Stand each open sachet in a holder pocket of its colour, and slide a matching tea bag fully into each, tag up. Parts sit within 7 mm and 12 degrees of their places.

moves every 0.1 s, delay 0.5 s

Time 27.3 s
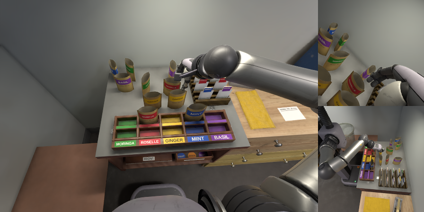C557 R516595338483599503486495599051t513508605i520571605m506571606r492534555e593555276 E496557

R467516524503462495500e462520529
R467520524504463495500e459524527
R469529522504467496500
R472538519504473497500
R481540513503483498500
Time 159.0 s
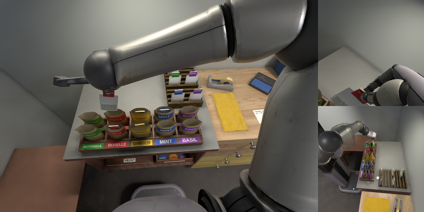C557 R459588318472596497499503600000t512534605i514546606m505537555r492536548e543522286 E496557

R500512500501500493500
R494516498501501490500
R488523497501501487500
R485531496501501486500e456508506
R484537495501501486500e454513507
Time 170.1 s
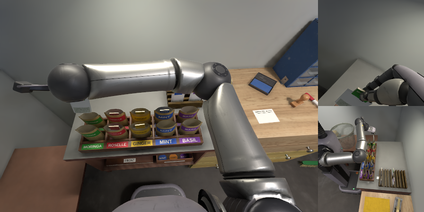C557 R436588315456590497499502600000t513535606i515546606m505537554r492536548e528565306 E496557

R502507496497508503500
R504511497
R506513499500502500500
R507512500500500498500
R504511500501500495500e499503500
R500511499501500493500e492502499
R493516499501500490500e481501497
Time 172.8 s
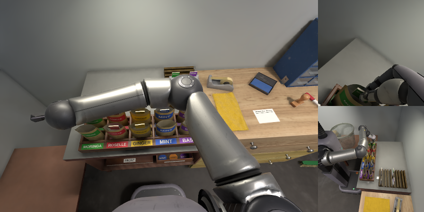C557 R432617314479598502511501599000t513534606i514545606m505537555r492535549e514572303 E496557

hold
hold
R500499499t500501500
B499501500
B491504500
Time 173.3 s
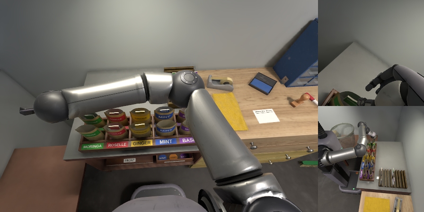C557 R432608315479598502511501599008t512525604i513554605m506536562r492534555e514568303 E496557

B477509500
B464514500
B459517500
B463516500
B475510500
hold
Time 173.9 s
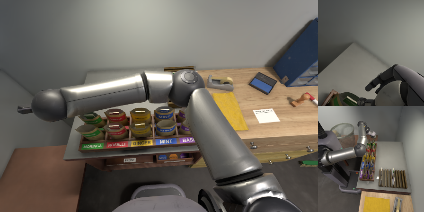C558 R432607314479598501511501599007t513525604i513554605m506537563r492534556e513567302 E496557

hold
hold
hold
hold
hold
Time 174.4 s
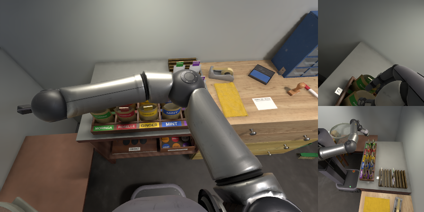C557 R432606315479598502511500599007t513525604i513554605m506537563r492534556e515568306 E496557

hold
hold
hold
hold
R511500505
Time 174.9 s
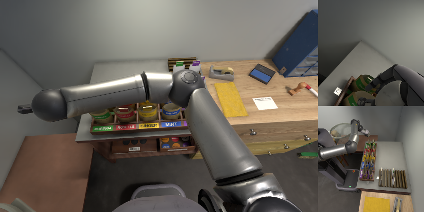C557 R432607314479598502511501599007t513525604i513554605m506537563r492534556e514568303 E496557

R524500512500499499500
R542501523500498498500e543501511
R555501530500497497500e557502511
R565502535500496496500e566502508
R570502537500495495500e570501503
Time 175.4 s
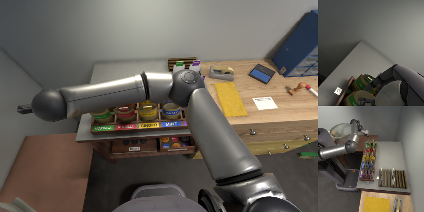C557 R432607314479598502511501599007t513525604i513554605m506537563r492534556e514568303 E496557

R572502538500495494500e571500496
R573502538500495494500e567501491
R573503538500495494500e564502486
R572501538500494494500e562500481
R572502538500494494500e554501479
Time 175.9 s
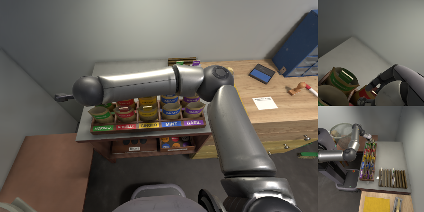C557 R453608326482598501507500600007t513525604i513554605m506537563r492534556e532568307 E496557

R572502538500495494500e551502476
R572501539500495494500e544503476
R571503538501495494500
R567505536501496495500
R561508532501497496500
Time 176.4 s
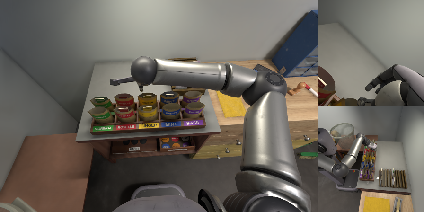C557 R484609342491600500499500600007t513525604i513554605m506537563r492534556e560568303 E496557

R545513524
R528517515
R512514506
R504507502
hold
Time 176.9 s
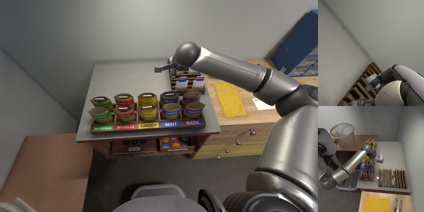C557 R515611359499600500492500600007t513525604i513554605m506537563r492534556e579569293 E496557

hold
hold
hold
hold
R498499499
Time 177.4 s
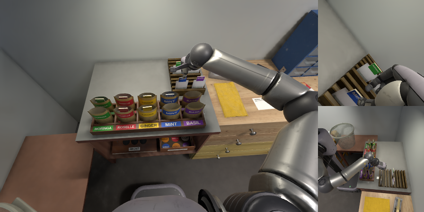C557 R525616364500600500491500600007t513525604i513554605m506537563r492534556e583571289 E496557

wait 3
R499508499t500503500i500496500e501507500
R499516499t500504500
R499515499500501500500i501495500
Rt500503500i501495500
Rt500503500i501495500
R499497499t500503500i500495500
R499488499t500503500i500495500
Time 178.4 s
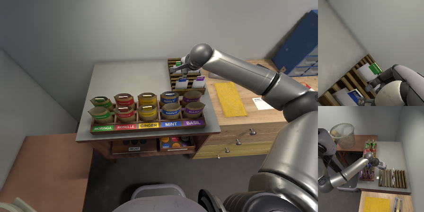C557 R525617364500600500491500600005t513526604i513552605m506537563r492534556e583571290 E496557

R499477499t500503500i501495499
R500462499500500501500t500504500i501494498
R499450497500501502500t500505500i501494498e501483498
R498440490499502505500t500506500i501495499e503481496
R495437480498504508500t500504499i500498500e506483493
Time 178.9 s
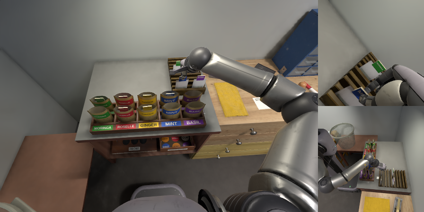C557 R525619364500600500492500600000t513531604i514546606m506537563r492534556e583572290 E496557

R491443465498505511500t501509497i501492497m500500498r500500499
R487455452498505512500t501511496i502489496m500500497r500500497
R485472440499505512500
R483486435499505512500m500500497
R483496437499505510500i501491497m500500497r500500498e519504478
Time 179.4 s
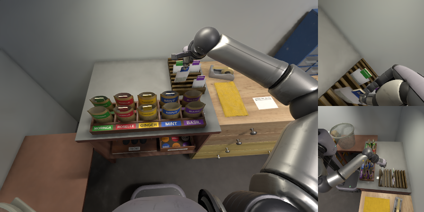C557 R525601362496600500493500600000t512532606i514545606m506537563r492534556e584567289 E496557

R484501443499504509500t500513496r500500498
R487503455m500500497r500500498
R490504467499501503500r500500498
R494502481m500500498r500501498
Rm500500498
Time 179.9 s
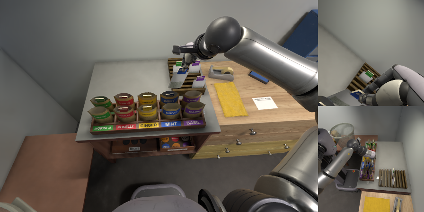C557 R519586341479598499501501600000t513531605i515542605m506537559r492534553e590562281 E496557

R498500498
Rr500501499
hold
hold
hold
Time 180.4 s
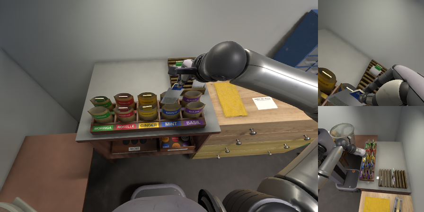C557 R514587325472596499504502600000t513532605i515543606m506537555r492534550e595563276 E496557

R499501501498507497500
R499504503496513495500
R500508503497512495500
R501512502498507497500
R505513500
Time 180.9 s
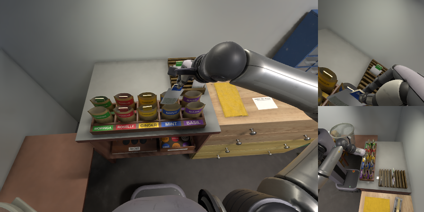C557 R514587325472596499504502600000t513532605i515543606m506537554r492535548e595563276 E496557

R507512500500501498500
R504511500500500495500
R499511500501500493500
R492516499501500490500
R487522499501500487500
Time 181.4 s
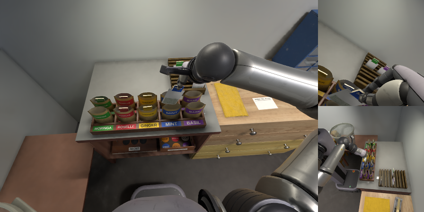C557 R515590326477597499516505599000t513532605i515543606m506537554r492535548e592562279 E496557

R483531499501499486500e474505528
R482537500501499486500e474509528
R485541500500499488500e476513524
R489540500500499491500e480514518
R493532500
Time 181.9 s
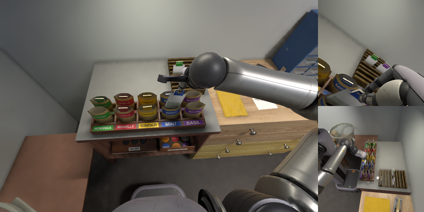C557 R515596326486599499517503599000t513532605i515543606m506537554r492535548e591563280 E496557

R496522499
R498511499
hold
hold
hold
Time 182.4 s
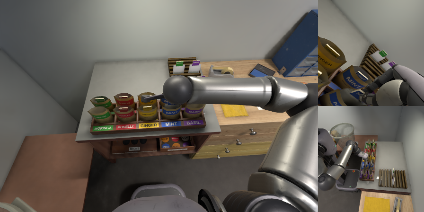C557 R510613326504600500516500599000t513532605i515543606m506537554r492535548e581566291 E496557

hold
R500497500t500507498i500495498m500500502r500500501
R502489503t499499499i498504500m500500505r500499504
R507481508t500494499i498510500r500499505
R519480521501498500500t500494499i498512500m500500505r500499505
R531485535500495501500t500494499i499510498m500500504r500499504
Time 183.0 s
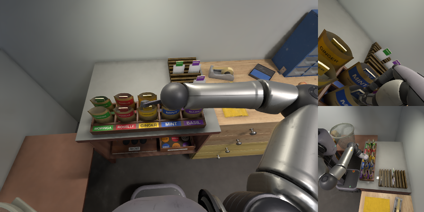C557 R510617326504600500515500599000t513532605i515543606m506537554r492535548e580569292 E496557

R543491548500492501500t500497500i499505499m500500502
R549496554500490502500i500501500m500500502e525505474
R552499557500489502500e520507478
R552500557501489502500e514507484
R549502553501491502500e507507492
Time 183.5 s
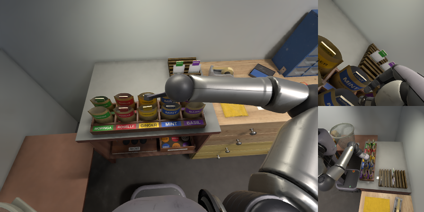C557 R514612330504600500514499599005t513527605i513551606m506537560r492534554e582566291 E496557

R543505547501493501500
R531512533
R519516521
R508513509500499500500
hold
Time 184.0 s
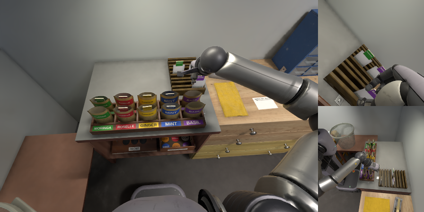C557 R535610354501600499500501600008t513525605i513554605m506537562r492534556e591568281 E496557

hold
hold
R498509498t500505500i500497500
R499517498t500506500i500496500
R499516498i500496500
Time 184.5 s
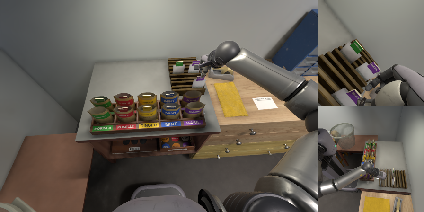C557 R546615365500600500495500600008t513525605i513554605m506537563r492534556e591570281 E496557

Rt500505500i501495500
R499500499501499500500t500505500i501495500
R498496499t500505500i501495500
R499486500t500505500i500495500
R499473499500500500500t500506500i500495500
R499455497500501502500t500507499i501493498
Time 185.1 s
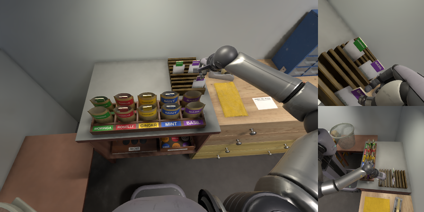C557 R546620365500600500495500600001t513530605i513551605m506537563r492534556e591571281 E496557

R498442491499502504500t500508499i501492498
R495437476499504508500t500509498e510486485
R492439459498505511500t501513496i502488496m500500497r500500498e515490477
R489450443498506513500i502487496
R488461433498507514500t501513496r500500497
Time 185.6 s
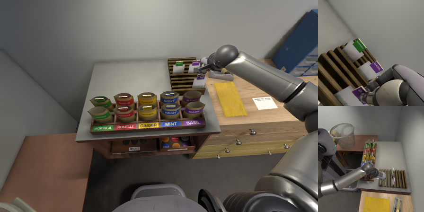C557 R546617365500600500494500600000t512533606i513546606m506537563r492534556e592570280 E496557

R486477431499506513500m500500497
R486490434499505511500r500500498
R488499446499503508500m500500497r500500498
R491503460499502505500m500500497r500500498
R494504477r500500498
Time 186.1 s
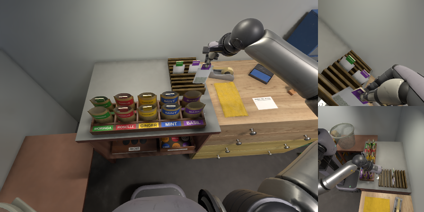C557 R543592354488599499499501600000t512534606i514546606m506537561r492534554e596565273 E496557

Rm500500498r500501498
hold
hold
Rr500501499
hold
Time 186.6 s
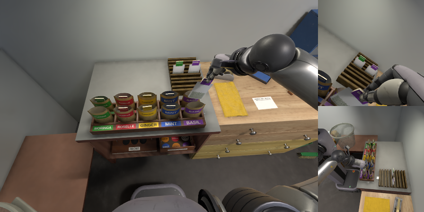C557 R538587329473596500506501600000t513534606i514545606m506537557r492534551e603566258 E496557

hold
hold
hold
hold
R499501500500497502500
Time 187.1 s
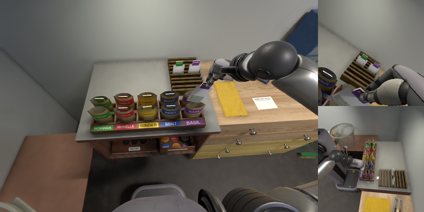C557 R537588326472596500506502600000t513534606i514545606m506537555r492535549e604567256 E496557

R500503500501495503500
R502507499
R504511499
R505513499
R506513500500500498500
R503511500500500495500
R499511500500500493500
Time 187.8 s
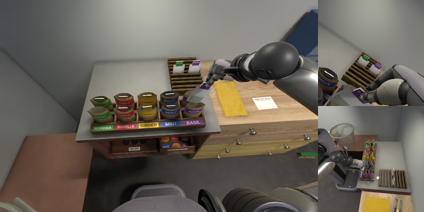C557 R538588326470595499503502600000t513534606i514545606m506537555r492535548e604567255 E496557

R492515501500499490500
R487522501501499487500
R484531501501499486500
R483538501501499486500
R485540501500498488500
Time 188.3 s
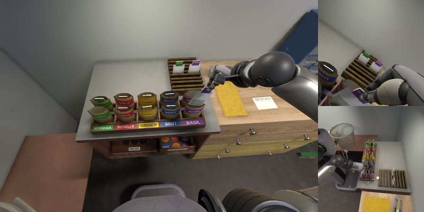C557 R540594326473596499502501600000t513534606i514545606m506537555r492535548e605569252 E496557

R489539502500498491500e493508520
R493531501
R497522500
R499512499
R499505499
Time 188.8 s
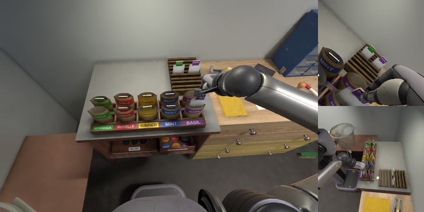C557 R535606327491600500501500600000t512534606i514545606m506537555r492535548e603568260 E496557

hold
hold
R499498500
R499496501t500508498i501493498m500500501r500500501
R500488504t500499499i500502500m500500505r500499504
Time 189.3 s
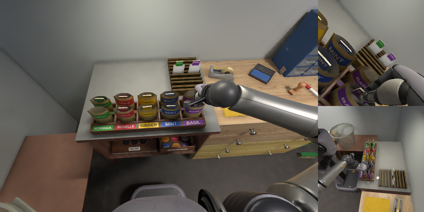C557 R534617327497600499499501600000t512534606i514545606m506537555r492535548e601571265 E496557

R501481510t500492498i499508499m500499507r500498506
R503480527t500492498i499509499r500499506
R506485546500499499500t500492498i499509498m499500504
R509492563t500496500i499505500
R510496572501498499500e480498533
R511499575501498498500e477501535
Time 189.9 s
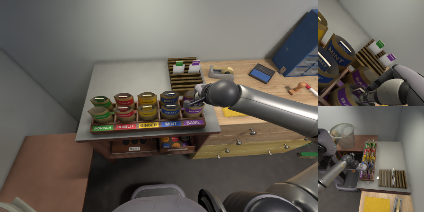C557 R534616327497600499499501600000t512533606i514545606m506537556r492535550e601570265 E496557

R511499576e471502539
R511500576501498498500e467502539
R511501575
R510503570
R509506561501499499500
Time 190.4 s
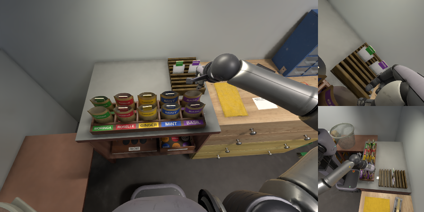C557 R537610347497600499498501600008t512525605i513554605m505537563r492534555e596568274 E496557

R507512544
R504516527
R502513512
hold
hold
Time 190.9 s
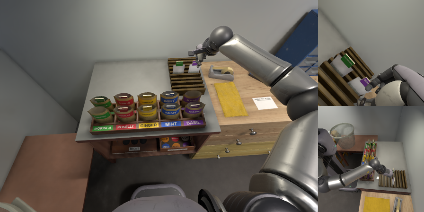C557 R542610379499600499495501600008t512525605i513554605m505537563r492534555e582568291 E496557

hold
hold
hold
hold
hold
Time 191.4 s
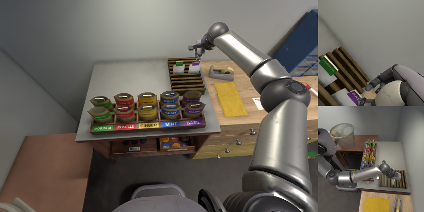C557 R544615391500600500494500600008t512525605i513554605m505537563r492534555e572570298 E496557

hold
R499508498t500506500i501494500
R500516498500499500500
R500515498t500506500i501494500
Rt500506500i500494500
Rt500506500i500494500
R499497499t500506500i501494499
R499487499t500507499i501493498e501499500
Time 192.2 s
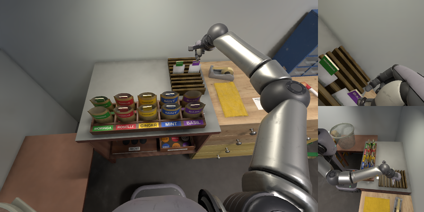C557 R544617391500600500494500600004t512527605i513552606m505537563r492534555e572571298 E496557

R499474499t500508499i501495499e501495499
R499458497500500501500t500510497i501492497m500500499r500500499
R498447491500501503500t501512496i502489496m501500497r500500497
R496445473500502506500t501512496i502486495
R494450454499503508500m500500497
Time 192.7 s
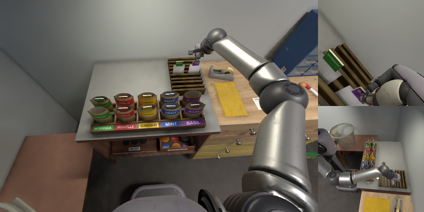C557 R544620391500600500494500600000t512533606i514545606m505537563r492534555e572572297 E496557

R493457439498503510500m500500497r500500498e543491464
R492462433498503511500r500500498
R490469429498503512500m500500497r500500498
R489475428498503512500r500500498
R490485430498503511500m500500497r500500498
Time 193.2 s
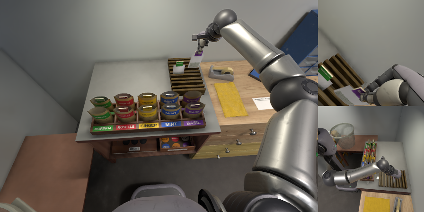C557 R544602386496600500495500600000t512534606i514545606m506537560r492534553e575567295 E496557

R491494436498502509500r500501498
R492501449m500501498
R493503463499500503500
R495503479r500501499
hold
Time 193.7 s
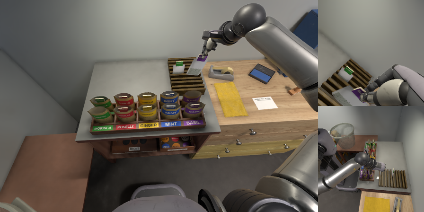C557 R539587358479598499500501600000t512534606i514545606m505537556r492534550e592563279 E496557

hold
R499500499
hold
hold
R499501498500499499500
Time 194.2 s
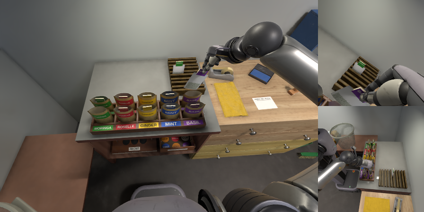C557 R537587341473596498501502600000t512534606i514545606m505538554r492535548e600565266 E496557

R499504497500498499500
R501508497
R503512498500499499500
R505513499500499498500
R506512500500500497500
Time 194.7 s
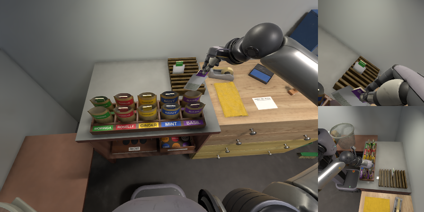C557 R537588340473596498501502600000t512534606i514545606m505538554r492536548e600565266 E496557

R504511500500500495500
R500511500500500493500
R492516500501500490500
R487522501501500488500e492505518
R483531501501501486500e489504522
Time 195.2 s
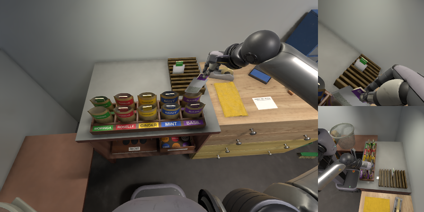C557 R538592339475597497499502600000t512534606i514545606m505538554r492536548e601566264 E496557

R483537502501501486500e489508523
R485540501501501488500e488507521
R489538501501500491500
R493531500
R496522500500500498500
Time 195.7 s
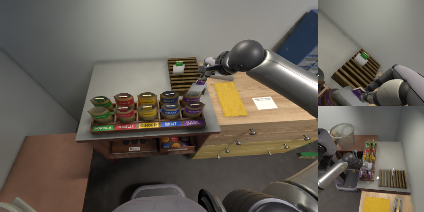C557 R537599340487599498499502600000t512534606i514545606m505538554r492536548e600567267 E496557

hold
hold
R499501499
R499500499
hold
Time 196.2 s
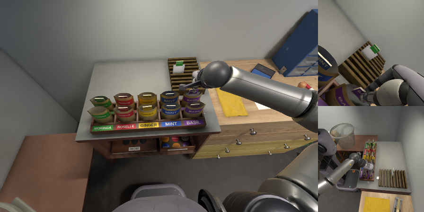C557 R533614340501600499500501600000t512534606i514545606m505538554r492536548e596569275 E496557

hold
R499498500i502488496
R499496501t501507498i502492498m500499502r500499502
R498489503t500498499i500501499m500499506r500498505
R497482509t500492499i499508500m500499507r500498507
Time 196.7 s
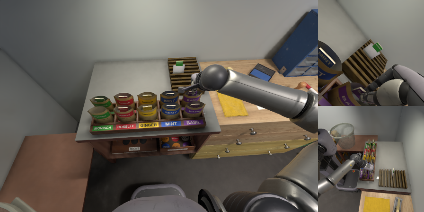C557 R533617340502600499500501600000t512534606i514545606m505538554r492536548e595570275 E496557

R494480526501499500500t500492498i498510499m500500506
R491484544501498500500t500493498i499510498m500500504
R487491561501497500500t500496499i499505499e472498534
R485496569500496501500t500499500r500500501e465502538
R485499573500495501500i500500501
